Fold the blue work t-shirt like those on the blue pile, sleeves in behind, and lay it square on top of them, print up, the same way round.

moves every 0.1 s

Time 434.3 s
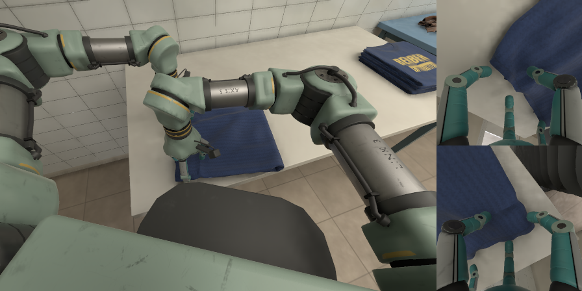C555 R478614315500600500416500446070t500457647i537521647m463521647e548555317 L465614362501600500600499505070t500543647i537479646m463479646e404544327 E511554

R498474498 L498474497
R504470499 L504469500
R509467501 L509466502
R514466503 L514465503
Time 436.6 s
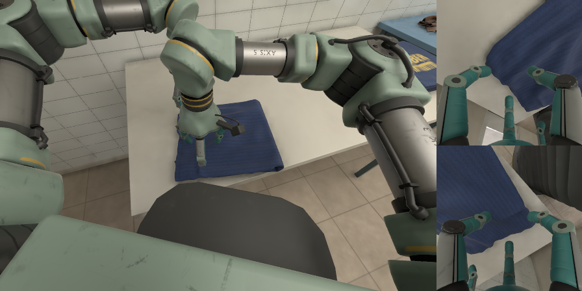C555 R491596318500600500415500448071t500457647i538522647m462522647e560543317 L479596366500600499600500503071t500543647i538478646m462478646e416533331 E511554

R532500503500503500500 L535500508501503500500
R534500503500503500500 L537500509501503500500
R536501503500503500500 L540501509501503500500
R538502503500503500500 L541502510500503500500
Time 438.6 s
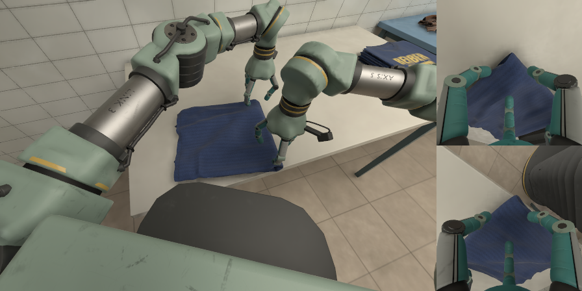C555 R541606324500600500408500461071t500457647i538522647m462522647e606550301 L533606381500600500599500488071t500543647i538478646m462478646e481544332 E511554

hold
hold
R498498499
R497498499 L496499498
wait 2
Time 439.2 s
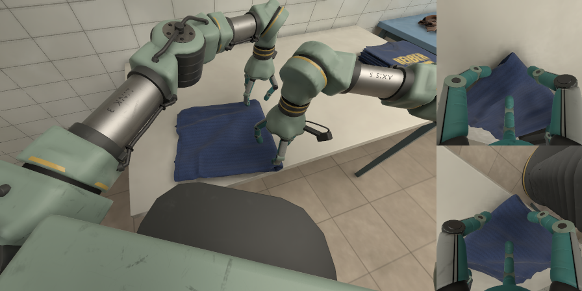C555 R540606324500600500408500461071t500457647i538522647m462522647e606549301 L532606381500600500599500488071t500543647i538478646m462478646e481544332 E511554

hold
hold
R499503497 L500503496
R500508495 L501508496
R500513493 L501513495
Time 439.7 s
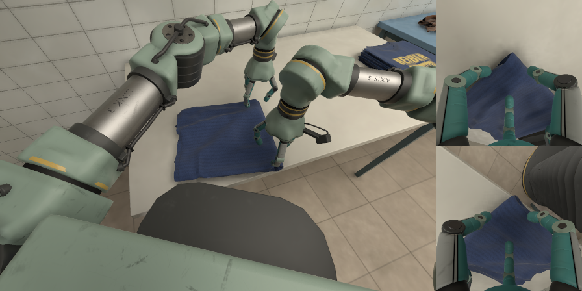C555 R540608323500600500408500461071t500457647i538522647m462522647e606550301 L533608381500600500599500488071t500543647i538478646m462478646e481544332 E511554

R501515494 L501515496
R500517495 L501517496
R499517496 L500517497
R499516497 L499517497
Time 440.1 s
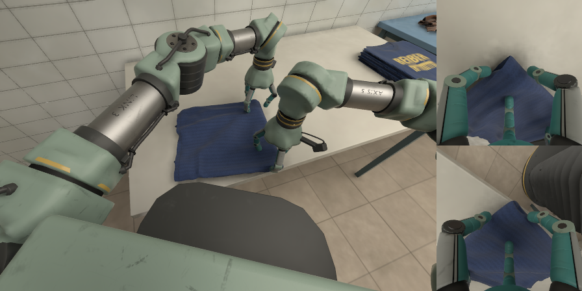C555 R540614322500600500408500461071t500457647i538522647m462522647e607555301 L534614380500600500599500488071t500543647i538478646m462478646e481548332 E511554

R499515498 L498515498
R499513499 L498513498
R499512499 L499511498
R499509499 L499509498
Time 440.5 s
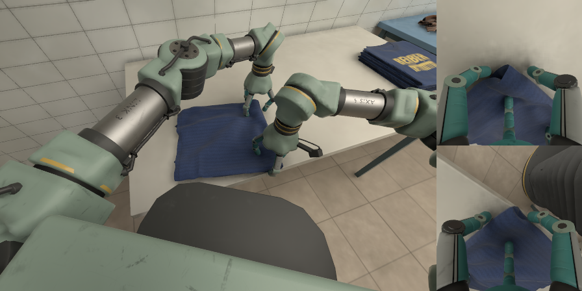C555 R540619321500600500408500461071t500457647i538522647m462522647e607558301 L534619380500600500599500488071t500543647i538478646m463477646e482551333 E511554

R499506500 L499507498
R500504500500500500500 L498507499m499501501
R500505499
R500504499 L499506499m498501502
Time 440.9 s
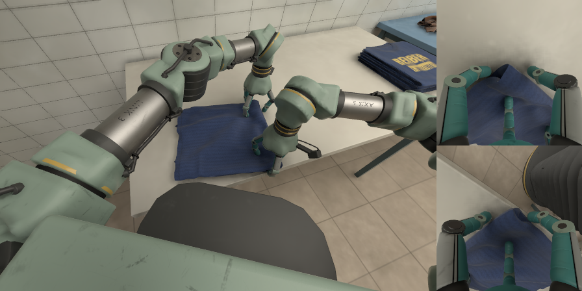C555 R540620322500600501408500461071t500457647i538522647m463521646e607560301 L534619381500600499599500488071t500543647i538478646m463478645e483552333 E511554

Rm499501501
Rm499502501
Lm497501503
hold
Rm498502502 Lm496501503
R500503499499500499500t500501499m499501501 Lm498501502
R500502499500500500500t500505499i495497499m504498500 L499506500499500501500t500496499i495503499m504503500
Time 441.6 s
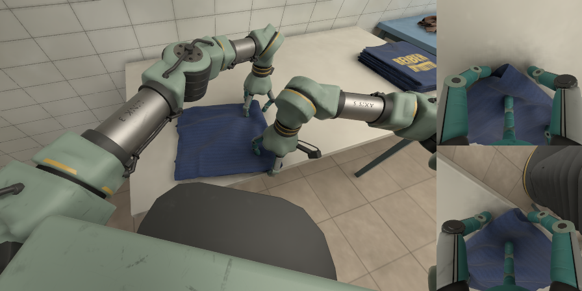C555 R540620322499600501408500461071t500457647i538522647m463521646e608560301 L534619380499600499599500488070t500543647i538478646m464478646e483552332 E511554

R499502499500500501500t500504500i497498500m502499501 L499505500497500502500t500497500i497502500m502502500
R499502500501500502500t500504499i494496499m506497500 L500505499497500503500t500495499i494504499m506504499
R499501500501500502500t500513497i484491496m517491496 L500503498498500502500t500488498i486508497m515509497
R499501500t500522493i474485490m527484490 L499502496498500501500t500499500i499501500m501501501e524511485
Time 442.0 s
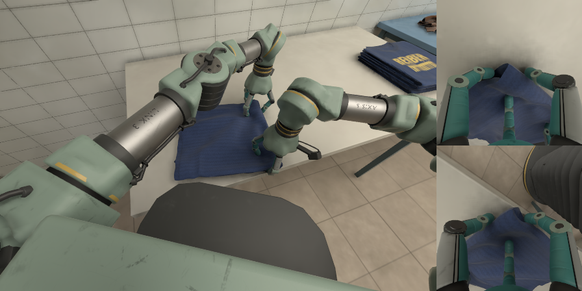C555 R540620323496600503408498460055t500465645i530517645m468518645e609561299 L533620380496600494599504488057t500536645i530483645m468481645e493555327 E511554

R498501500500500500500t500523493i473484488m529483488 L498501496t500492499i490506498m511507499e516509490
R497500501t500515496i483490493m519489493 L497501496499500500500t500484495i481511492m521513493e511507493
R497499501t500506499i494496499m508496499 L497502496t500477492i474515488m527516489e505505496
R497499501t500500502i501501503m501500502 Lt500482494i479512490m523514490e494500504
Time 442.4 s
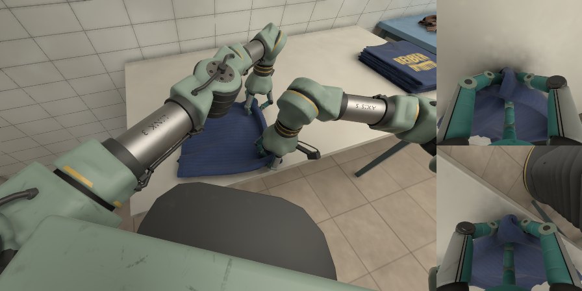C555 R539620323496600503408498461013t500482641i511506639m488506640e608561299 L533620379495600492599504488020t500521641i512493639m483490641e498557324 E511554

Rt500494504i508505506m493505505 L497501496t500491498i492505498m512507496
R497500501t500490504i513508506m487508506 L496500496501500500500t500497501i499500502m505502500
R497500501t500494503i511507505m489507506 L495501495t500498501i501499503m502501501
R497500502t500497502i506504503m491507505 Lt500499501i503498503m500500502
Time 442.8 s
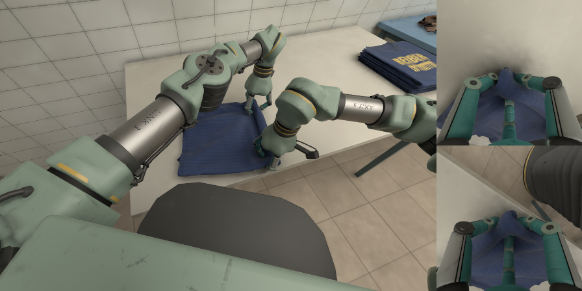C555 R539621323496600503408498460033t500474646i522512646m481510644e607561300 L533620378495600493599504488016t500519643i511494641m486492641e491555328 E511554

Rt500502501i499500501m496503504 L496501496t500498500i501499502m501500502
R497501502t500508497i490494496m505498499 L496501495t500498500m500500502
R497501502t500517493i480488490m516491493 L496501495t500495499i497501499m503502500
R497501502t500523489i473484483m524486485 L496502495t500488495i489506494m510507495
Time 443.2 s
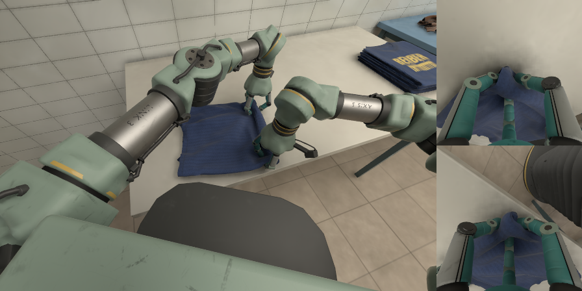C555 R538621324496600503408498460018t500482644i514508643m486508643e607561300 L532620378495600493599504488016t500519644i512493643m487492642e487553330 E511554

R497501502m522488486 L496502495t500482492i482510489m518511490
R497500501t500514493i482490489m520489487 L496502494t500482491i481511487m519512488
R496500502t500514493i482490489 L495502494t500482491i481510487
R496500502 L496502494m518511489
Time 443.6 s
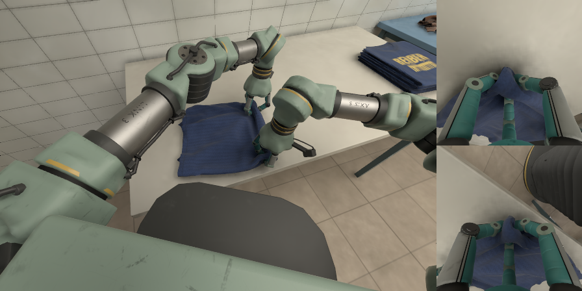C555 R538621325496600503408498460009t500486642i511505641m489506642e606561301 L532620376495600493599504488010t500516644i510496642m490493641e484553331 E511554

R496501502t500515493i481490488 L496502495
R497501502 L496502495t500483491
Rm520489487 Li480510487m518512488
R498500501t500515492
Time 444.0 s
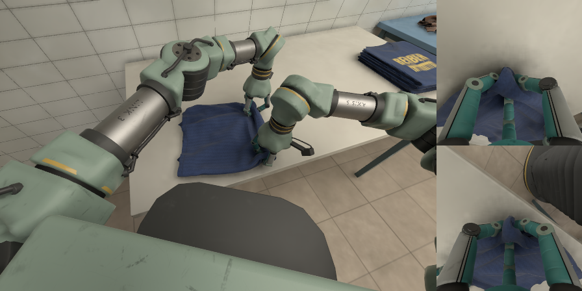C555 R537621326496600503408498460009t500487643i511506642m490507642e605561302 L531620376495600493599504488010t500515644i510495642m490493641e482552333 E511554

Ri480489487m520488486
Lt500482491
R499501500
hold
Lt500482490m519512488
hold
Li480511486
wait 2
R497492499500500499500 L495494498501501499500
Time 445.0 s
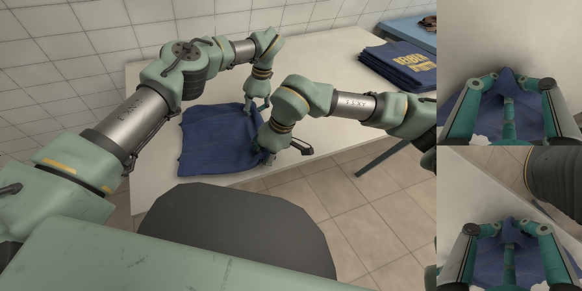C555 R537621326496600503408498460009t500487643i511506642m490506643e605561302 L531620376495600493599504488009t500515644i510496642m490493642e482552333 E511554

R495483499500501497500 L493486498502501497500
R492474497500501495500 L490476500503501494500
R489469496499502493500t500515492i480489487 L488470500503501492500t500482490i480510486m519512487
R488465495499501491500 L487465501503501491500
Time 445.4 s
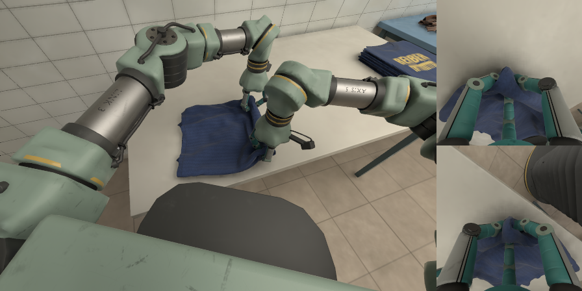C555 R534612325502600503408503462008t500488643i511505642m490506643e601555304 L529612375502600497599498487008t500515644i510496642m491493642e472547335 E511554

R488463495499501491500t500515492 L486463501503501491500
R488461495500501491500m521488485 L486460502503500490500
R488459495500501491500i480489486 L485459501503500491500
R488457496500500491500t500516491 L485456501503500491500
